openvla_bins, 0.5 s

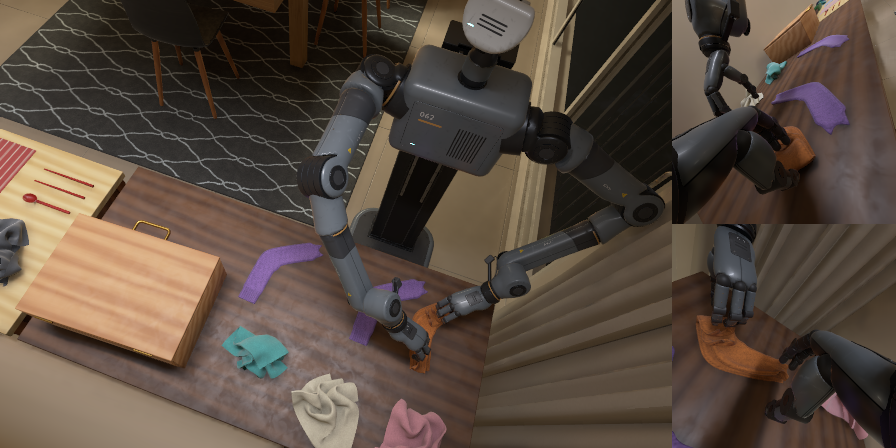R 200 324 1177, -7 47 88, 87 47 -18, 60, tips 17 8 123, 27 85 125, 6 85 124, -16 85 121. L 344 256 1278, -22 48 85, 91 -20 35, 39, tips 17 -19 124, 26 -74 125, 6 -75 124, -15 -74 121. Base. Camera 2074, 8 -45 -89

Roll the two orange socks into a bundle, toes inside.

128 128 128 128 128 128 161 128 128 128 128 128 128 128 128 128 128 128 128 123 137 145 125 125 130 95 128 132 128 128 126 128 128 128 128 128 128 128 128 128 128
